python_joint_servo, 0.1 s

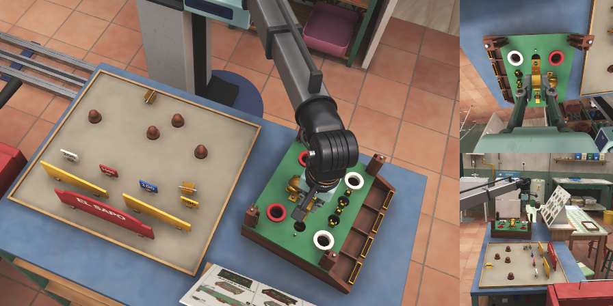R joints 58 102 213 213 0 -102 41, 510 -733 215, 0 0 -100, -99 15 0, 15. Torso joints 628. Base. Camera 469 -1203 1147, -16 48 -86, 93 37 4
arm.servo_j([1.011, 1.781, 0.213, 0.213, 0.003, -1.784, 0.711])
arm.gripper.move(0.015)
torso.move(0.628)
base.move(0.000, 0.000, 0.000)

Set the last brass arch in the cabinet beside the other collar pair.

arm.servo_j([1.011, 1.771, 0.212, 0.212, 0.003, -1.774, 0.711])
arm.gripper.move(0.006)
